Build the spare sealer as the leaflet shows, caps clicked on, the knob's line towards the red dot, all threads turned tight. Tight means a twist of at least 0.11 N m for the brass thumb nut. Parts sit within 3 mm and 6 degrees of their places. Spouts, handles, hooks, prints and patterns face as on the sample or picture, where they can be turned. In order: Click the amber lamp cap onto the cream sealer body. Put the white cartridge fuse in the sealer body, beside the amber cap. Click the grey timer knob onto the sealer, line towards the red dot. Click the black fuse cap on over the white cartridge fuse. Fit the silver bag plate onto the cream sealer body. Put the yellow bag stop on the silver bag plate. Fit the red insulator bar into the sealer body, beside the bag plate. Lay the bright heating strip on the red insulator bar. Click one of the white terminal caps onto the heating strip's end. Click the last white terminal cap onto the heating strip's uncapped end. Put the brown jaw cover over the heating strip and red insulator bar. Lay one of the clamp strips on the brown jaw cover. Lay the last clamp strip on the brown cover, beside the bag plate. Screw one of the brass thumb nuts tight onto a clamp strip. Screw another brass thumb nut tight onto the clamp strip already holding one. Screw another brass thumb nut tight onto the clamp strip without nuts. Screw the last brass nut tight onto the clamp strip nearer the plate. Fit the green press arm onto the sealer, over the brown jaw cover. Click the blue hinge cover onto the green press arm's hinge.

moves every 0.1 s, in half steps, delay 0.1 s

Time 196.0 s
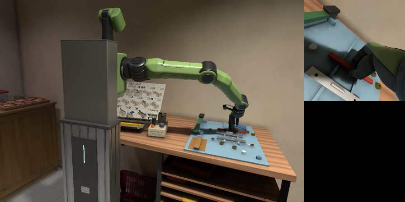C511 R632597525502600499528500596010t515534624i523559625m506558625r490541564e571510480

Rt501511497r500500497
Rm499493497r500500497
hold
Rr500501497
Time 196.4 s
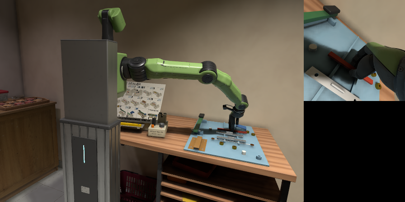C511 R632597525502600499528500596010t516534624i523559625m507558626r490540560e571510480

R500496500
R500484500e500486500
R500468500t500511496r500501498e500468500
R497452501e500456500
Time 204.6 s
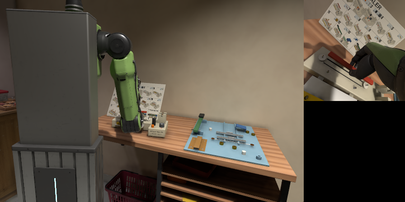C511 R478574540503600499516500599010t516533624i524559625m507557625r490543556e481568457

R500446500e501456506
R500446500e501454506
R500450500e501454503
R500454500e500456500
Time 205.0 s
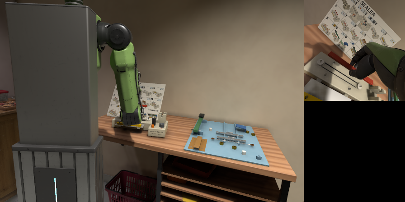C511 R478564540503600500516500599010t516533624i524559625m507557625r490543556e482559458

R500456500e501456498
R500456500e501456498
R500456500e501456498
R500456500e501456498
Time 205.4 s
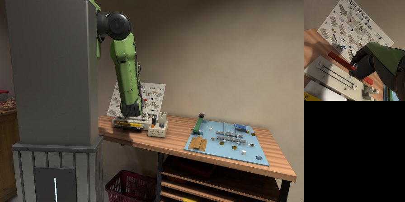C511 R478555540503600499516500599010t516533624i524559625m507557625r490543556e481550458

R500464500e500456493
R500478500e499464490
hold
hold
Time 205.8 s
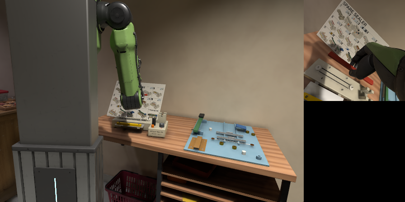C511 R478547540503600499516500599010t516533624i524559625m507557625r490543556e482541457

Rt499511497m499493497
hold
hold
R500514500
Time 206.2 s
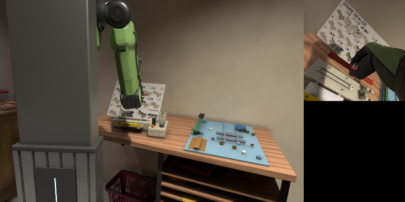C511 R478547540503600499516500599010t515533624i524559625m506557625r490543556e481541457

R500534500
R500552500497498501500
R499556502
R499560502
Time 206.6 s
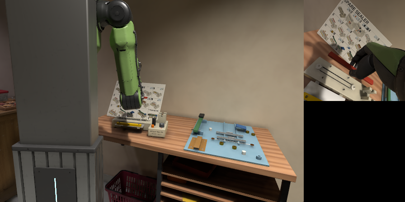C511 R478553540503600499515501599010t515533624i524559625m506557625r490543556e481541453

R499560502502498501500
R500560500
R500560500
R500560500499498502500
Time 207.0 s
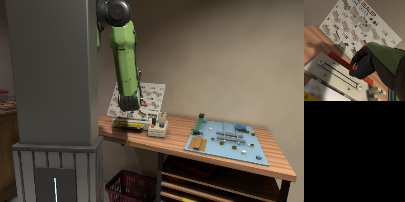C511 R478566540502600498514501599010t515533624i524559625m506557625r490543556e480541448

R499560497
R499554497
R498548499502500501500
R500536500
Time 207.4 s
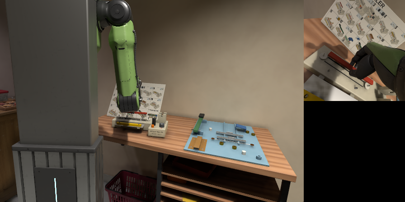C511 R478578540502600498513502599010t515533624i524559625m506557625r490543556e479542445

R500526500
R500514500
R498506499500500500500
hold
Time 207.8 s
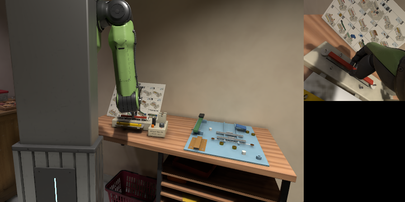C511 R478584540501600498513501599010t515533624i524559625m506557625r490543556e479542443

R500498500
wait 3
R502498501
hold
R500498500
hold
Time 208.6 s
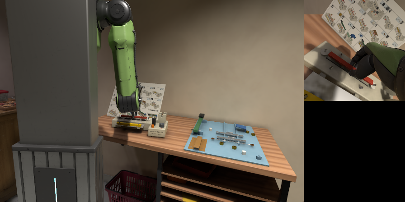C511 R478584540501600499513501599010t515533624i524559625m506557625r490543556e479542443

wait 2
R499500502497502501500
R499506502
R499510502
R500512500
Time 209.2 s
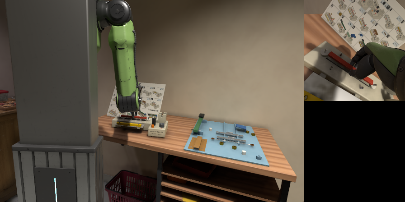C511 R478585540501600497514503599010t515533624i524559625m506557625r490543556e479542444

R501512498
R500508500500500500500
hold
hold
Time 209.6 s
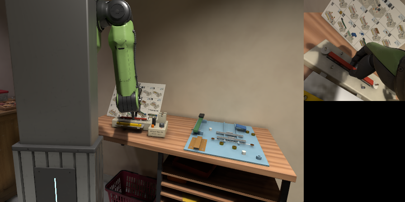C511 R478587540501600497514503599010t515533624i524558625m506557625r490543556e479542444

Rt500506498i500498499m500497499
Rt500501500i500501500m500500501
Rt500499500i500502500m500502500
Rt500498500i500503500m500503500
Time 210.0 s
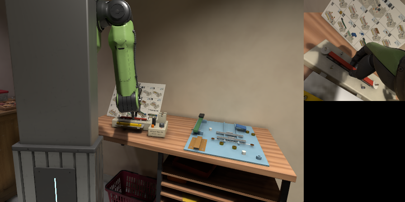C511 R478587540501600497514503599011t516532625i524559625m506557625r490543556e479542444

Rt500497500i500504500m500505500
Ri500503500
Rm500504500r500499502
Ri500501500r500498506
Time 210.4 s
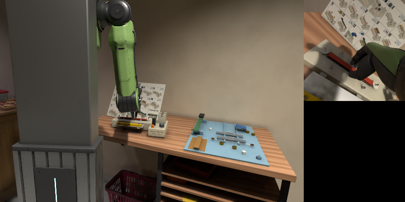C511 R478587540501600497514503599019t515529625i524563625m506562625r490543556e479542444

Rt500500499m500502500r500497507
Rt500501500m500501501r500498506
Rr500500504
Rr500500503
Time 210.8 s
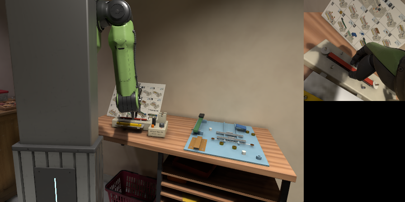C511 R478587540501600497514503599020t515529624i524564625m506564625r490540564e479542444

hold
R500486500t500502499i500501500m500499499
R502462501500502500500t500507498i500499500m500497499r500500499
R517448507498514503500t499503500i500498501m500497500r500500501
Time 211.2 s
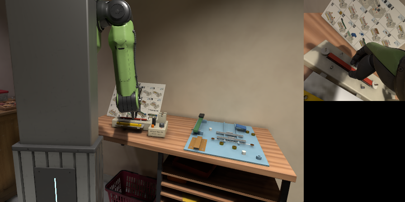C511 R478585540501600497514503599018t516531624i524564625m506563625r490540566e479542444

R539454514496532509500t500501500i499500500m501500500r500501500
R556468520494546513500t500505499i499498499m500498499r500500499
R565480521494554513500t500501500i500498500m500499500r499500500
R568492521492556512500t500504499i500496500m500497500r500500499
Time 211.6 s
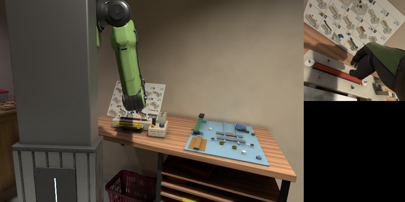C511 R486577543493600495537507593011t515536623i523562625m506561624r490540565e485541449

R568500516491556511500t501506498i500495499m500496499r500500497
R569508515490556508500t500497501i501500500m500501501r500500501
R572512514489554505500m500502501r500500502
R573514512489554505500
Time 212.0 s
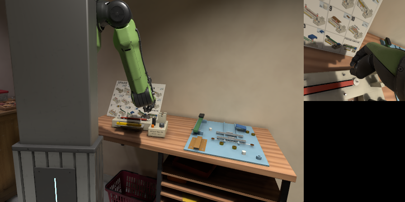C511 R499577546483598494569517570007t516537623i524559625m506559625r490540565e494538457

R574512511488556504500i500501500
R572510507489556502500
R570504506490556501500
R567500501493556500500
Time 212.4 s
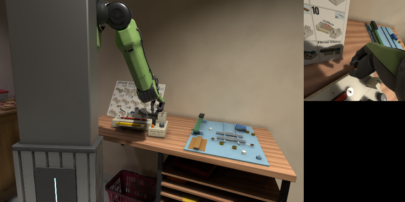C511 R514580548478597493590523536013t515533625i524561625m506561625r490540566e499534467

R564494497494556498500
R562492490495556497500
R559488484496556495500
R556488477498556492500
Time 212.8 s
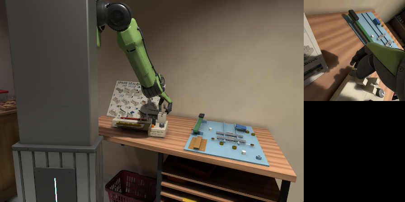C511 R526579548477597498597523496013t515533625i524561625m506561625r490540566e504530474

R554488473499556490500
R551492469498554489500
R551492469496554488500
R553492470496556488500
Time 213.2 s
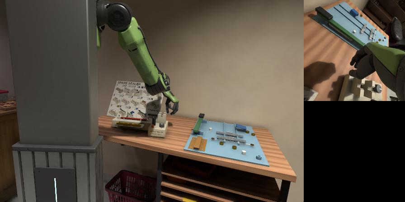C511 R537577542484599505589516458013t515533625i524561625m506561625r490540566e509526477

R552492472493556488500
R551492474493554488500
R550488475490554489500
R544486476489552491500
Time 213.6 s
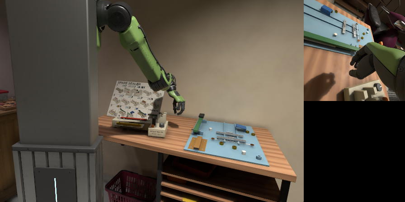C511 R549576537495600505567507426013t515533625i524561625m506561625r490540566e512522482

R536484478488550492500
R528486480490544493500
R520486484491534496500
R510490488494522498500
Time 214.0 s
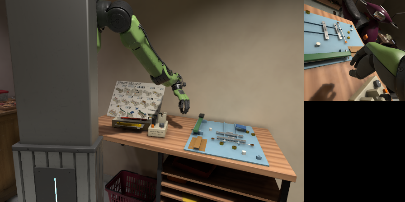C511 R556573533500600499538499408013t515533625i524561625m506561625r490540566e515515490

R504494493
hold
R498498499500500500500
hold
R500500500 B502500497
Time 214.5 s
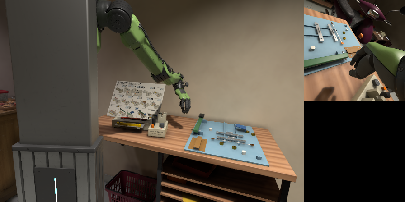C511 R557572531500600496532496405013t515533625i524561625m506561625r490540566e515512493

B507500488
B516500476
R502502501 B525499466
B533499458
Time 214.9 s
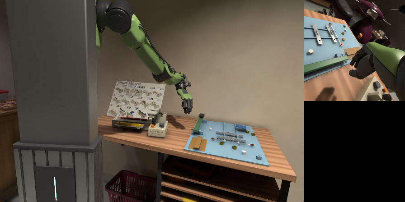C511 R561571528500600497527497404013t515533625i524561625m506561625r490540566e518512492

R502502504 B539499451
B544498441
R501500498 B548498432
B551498427
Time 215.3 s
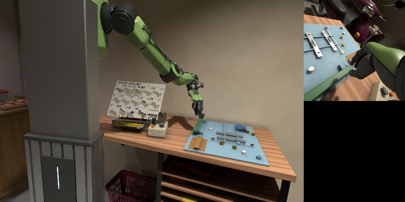C511 R577572521500600496512496401013t515533625i524561625m506561625r490540566e528512492

B553497424
B552497422
B550497425
B547498430
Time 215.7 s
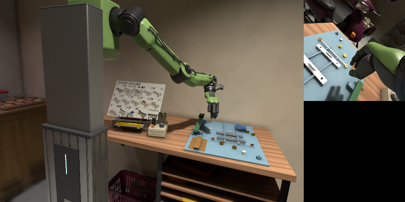C511 R597572507499600496490496401013t515533625i524561625m506561625r490540566e542512490

B542498436
B536499444
B529499454
B522500466
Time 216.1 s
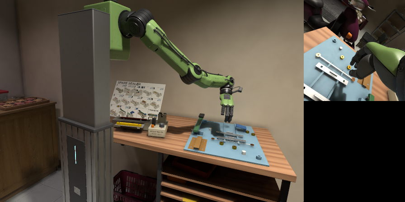C511 R610572492498600497471496404013t515533625i524561625m506561625r490540566e553512485

R497498501 B514500478
hold
R496498502
hold
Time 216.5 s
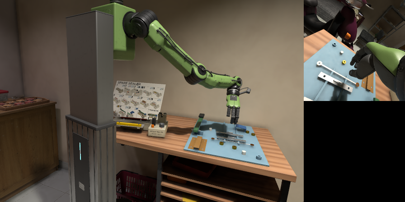C511 R614572487498600497465496406013t515533625i524561625m506561625r490540566e557512483

hold
R500500500
hold
hold
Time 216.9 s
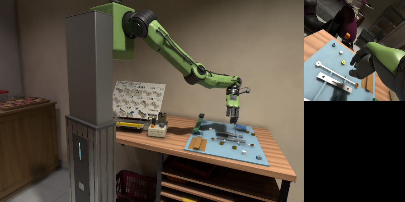C511 R614572486498600497465497406013t515533625i524561625m506561625r490540566e557512483

hold
R498500499
R500510500e500512500
R500528500e500528500
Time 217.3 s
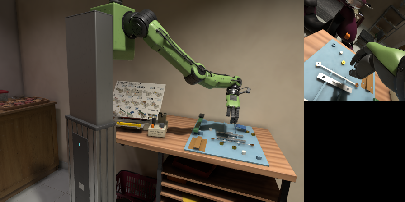C511 R614572486498600497465497407013t515533625i524561625m506561625r490540566e557512483

R499544502e499540502
R502552501e501542503
R502552501e501544503
R502548501e500546500
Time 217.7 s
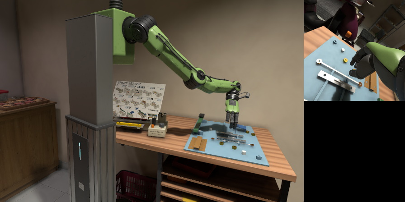C511 R614580486498600497465497407013t515533625i524561625m506561625r490540566e557519483

R499538502e499548497
R499522502e499536497
R500508500
hold
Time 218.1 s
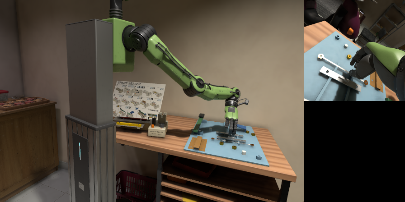C511 R614588486498600497465497407013t515533625i524561625m506561625r490540566e557528483

hold
hold
hold
R503510495
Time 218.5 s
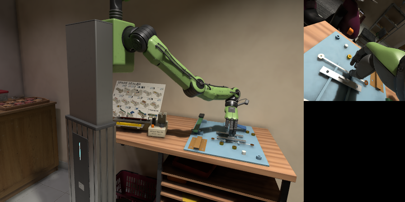C511 R614588486498600497465497407013t515533625i524561625m506561625r490540566e557528483

R504522491501500498500
R504528491
R502530494502500497500
R502526497
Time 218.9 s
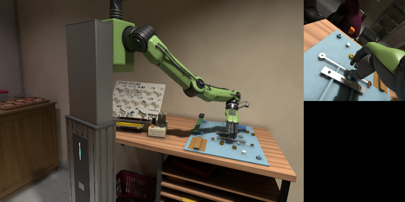C511 R614592484499600498465498407013t515533625i524561625m506561625r490540566e557528483

R500520500503500499500
R503510507503500499500
R504504512503500499500
R506500513504500498500
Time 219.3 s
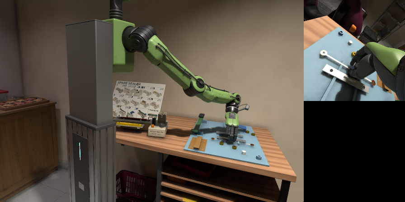C511 R615596485500600500465500407013t515533625i524561625m506561625r490540566e557527484

R503498509
R500498500500500500500
R496498492497500501500
R494498487
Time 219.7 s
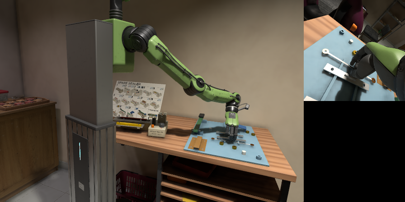C511 R615596486500600501465501406013t515533624i524561625m506561625r490540566e558527486

R496500488497500501500
R497500493
hold
hold
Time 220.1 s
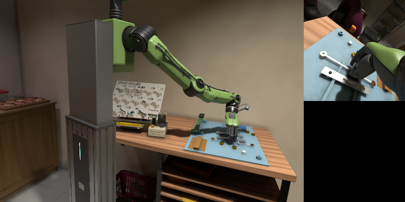C511 R615596484500600499465499406013t515533624i524561625m506561625r490540566e557528484

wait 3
R497500501
hold
R497500501500500500500
hold
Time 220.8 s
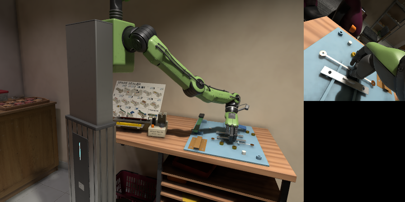C511 R614596484500600499465499406013t515533624i524561625m506561625r490540566e557528484

R500500500
R500504500
R500512500
R500516500503500499500
R500514500
